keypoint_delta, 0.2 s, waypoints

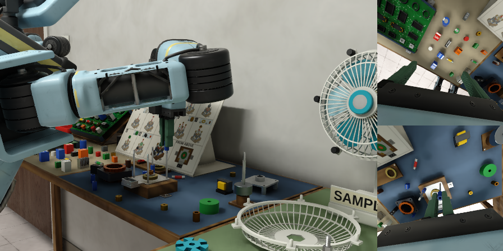R -55 236 1129, 0 100 0, 56 0 -83, 11. L -436 200 1470, 0 100 0, 88 0 -48, 110. Base. Camera 371, 0 17 99, 100 -1 0

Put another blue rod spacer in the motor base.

R500504500506500491494500509 L500500500 B500500500
